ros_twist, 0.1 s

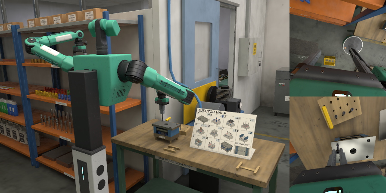R 590 -98 208, 1 -1 -100, -6 -100 0, 12. L 301 504 642, 0 0 -100, 0 -100 0, 110. Base. Camera -1069 -1122 773, 79 57 -22, 58 -82 -4

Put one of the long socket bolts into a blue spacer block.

right_twist: {linear: {x: 0.003, y: 0.000, z: -0.022}, angular: {x: 0.00, y: 0.00, z: 0.00}}
right_gripper: {position: 0.000}
left_twist: {linear: {x: 0.000, y: 0.000, z: 0.000}, angular: {x: 0.00, y: 0.00, z: 0.00}}
left_gripper: {position: 0.110}
cmd_vel: {linear: {x: 0.000, y: 0.000}, angular: {z: 0.00}}
